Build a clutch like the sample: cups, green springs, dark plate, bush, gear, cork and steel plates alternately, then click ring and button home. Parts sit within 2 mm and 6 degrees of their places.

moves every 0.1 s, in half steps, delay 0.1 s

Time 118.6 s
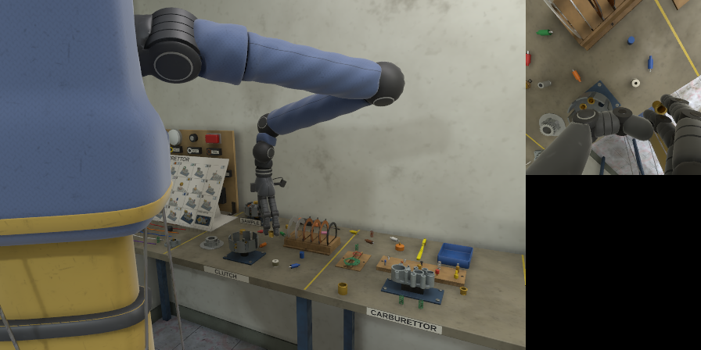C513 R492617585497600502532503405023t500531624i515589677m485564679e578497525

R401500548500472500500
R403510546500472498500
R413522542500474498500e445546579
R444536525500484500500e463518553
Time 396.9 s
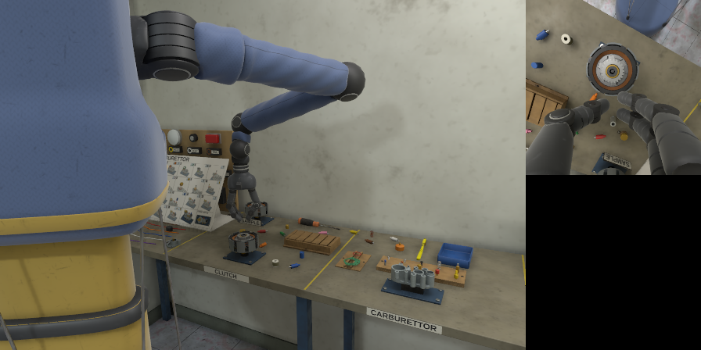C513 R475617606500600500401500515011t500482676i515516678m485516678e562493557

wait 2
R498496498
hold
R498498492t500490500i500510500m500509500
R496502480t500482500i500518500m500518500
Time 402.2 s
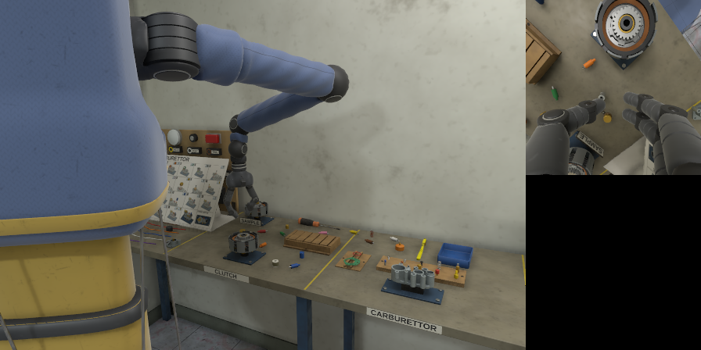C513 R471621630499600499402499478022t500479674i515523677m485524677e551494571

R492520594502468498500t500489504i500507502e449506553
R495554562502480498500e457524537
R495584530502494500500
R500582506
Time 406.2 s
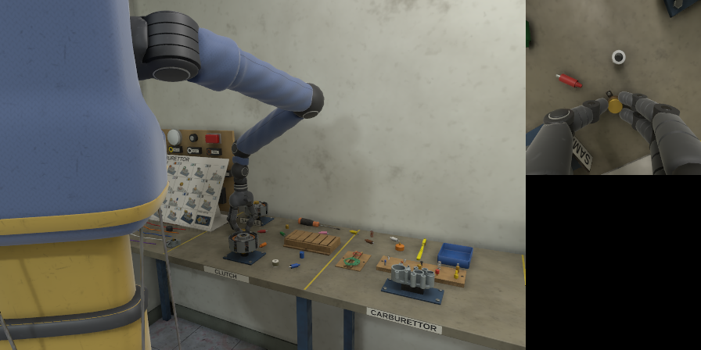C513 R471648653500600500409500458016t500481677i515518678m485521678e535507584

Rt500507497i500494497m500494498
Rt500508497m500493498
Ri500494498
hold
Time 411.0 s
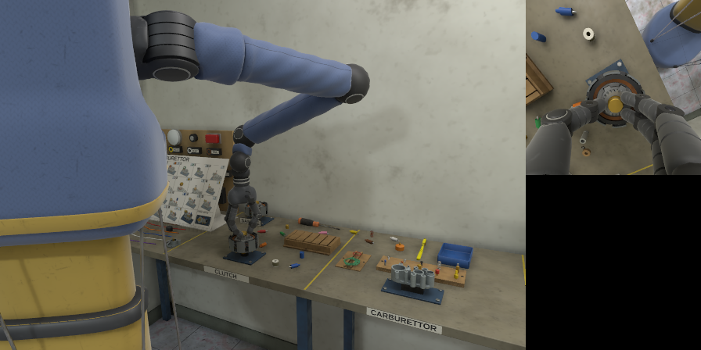C513 R475627593500600500409500458026t500476677i515522678m485525678e564495553

Rt500499500m500504500
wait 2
Rm500499500
R498492498m500496500
R498482498m500495500
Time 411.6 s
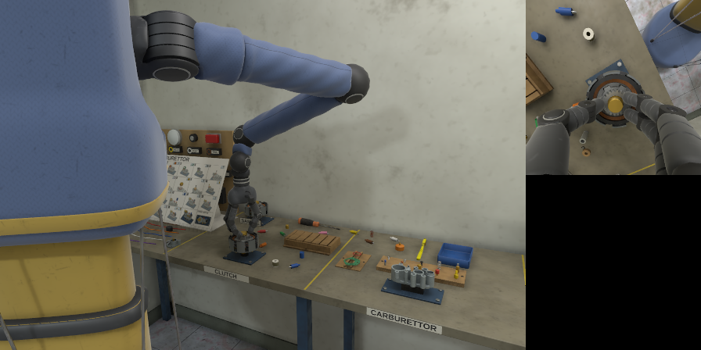C513 R475627593500600500409500458031t500474677i515524678m485530678e564495553

R494476496
R486478494
R476484490
R468492485
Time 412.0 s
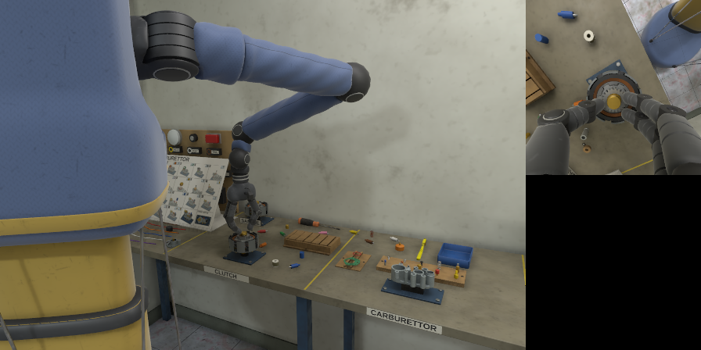C513 R474623592500600500409500458028t500474677i515524678m485525678e564494553

R468498487
R476502490
R486506494
R494506496
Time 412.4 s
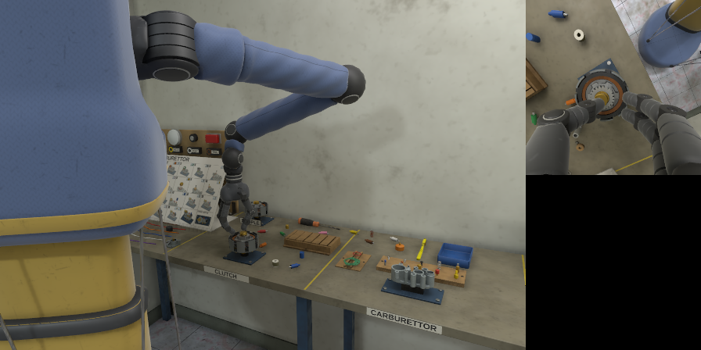C513 R469623590500600500409500458028t500474677i515524678m485525678e562496556

R498506496
R498506496
R498508496
R498510498
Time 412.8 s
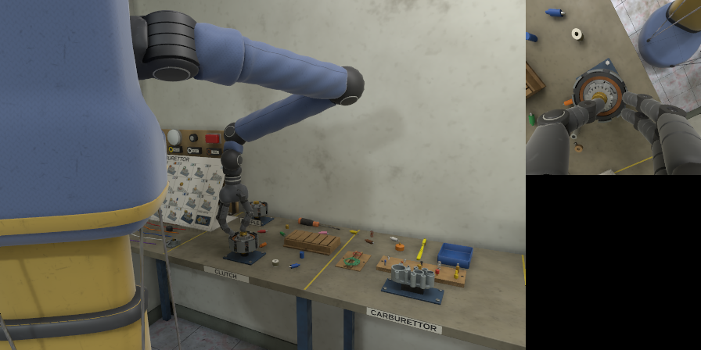C513 R468624590500600500409500458028t500474676i515524678m485525678e561496557

R498512496
R498516496
R498516496
Rt500498502
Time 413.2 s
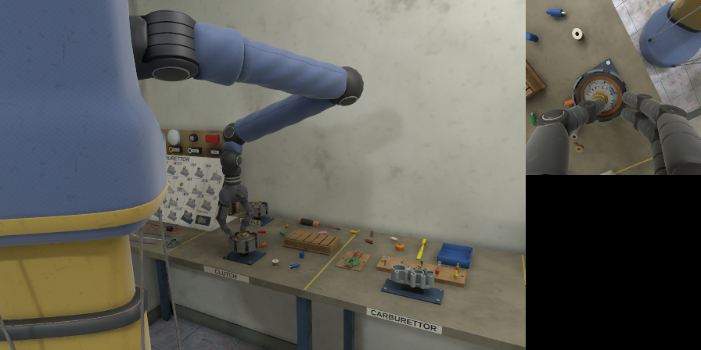C513 R468625590501600501409502458027t500475675i515524678m485525678e561497558

hold
Rt500498503
Rt500497503
R496500496t500486503i500510500m500510500e508492490
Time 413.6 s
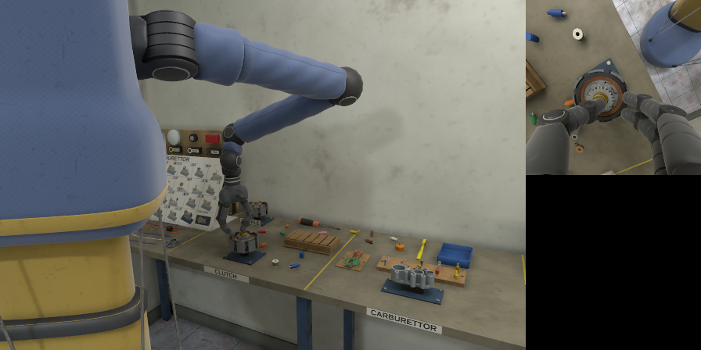C513 R469625590502600501409502458026t500476676i515524678m485525678e561497558

R496474496t500474502i500518500m500518500
R498446498t500463500i500524500m500524500
R500428500t500480498i500518500
R500430506t500495499
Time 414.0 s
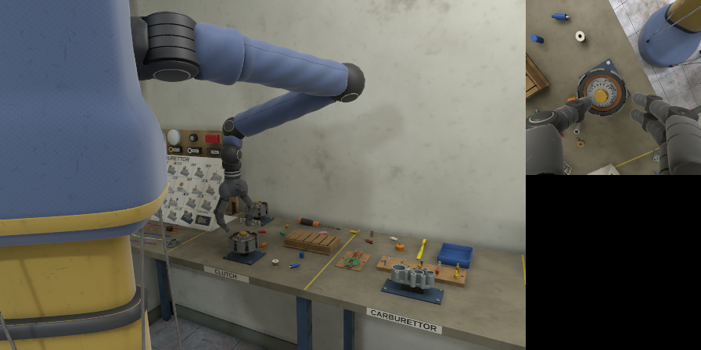C513 R468617590500600500409500458075t500446678i515544678m485544678e562494557

R502432518t500504499
R506436526t500504500
R507438532e502468500
R505442532e502460504
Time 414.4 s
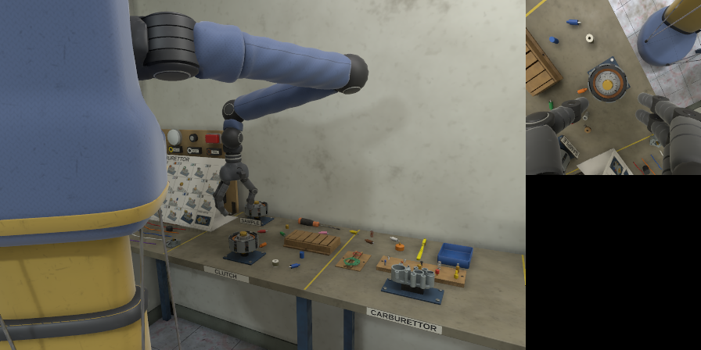C513 R470603595500600500409500458080t500447676i515550678m485550678e564488556

R505448528e500456506
R504460520e502466502
hold
R498494498
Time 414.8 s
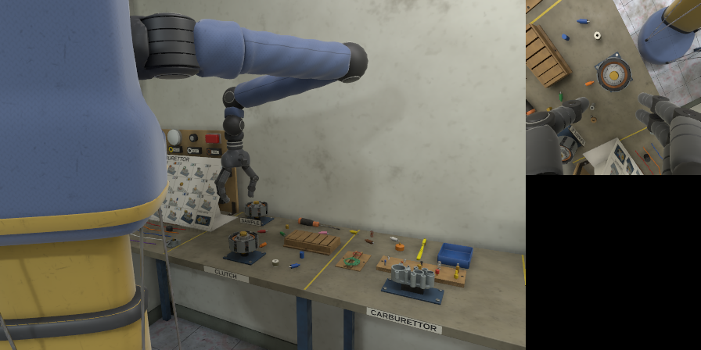C513 R471594601500600500409500458080t500448677i515550678m485550678e564479557

hold
R498498498
hold
hold
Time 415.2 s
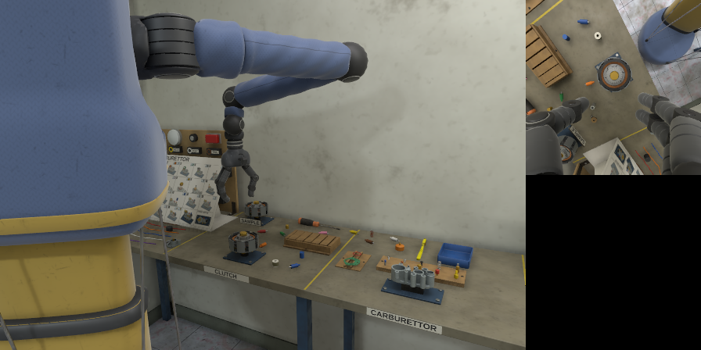C513 R471594600500600500409500458080t500448677i515550678m485550678e564479557

hold
hold
hold
hold
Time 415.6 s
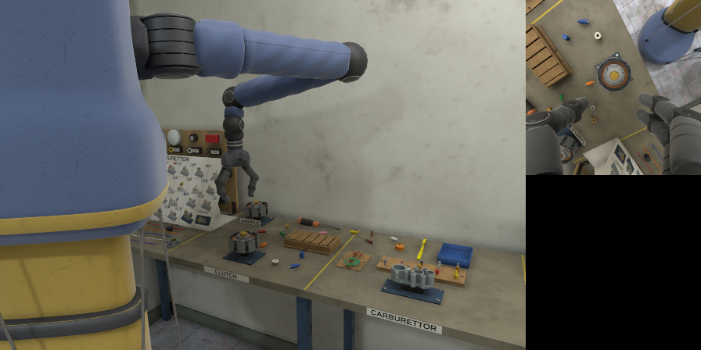C513 R471594600500600500409500458080t500448677i515550678m485550678e564479557

done
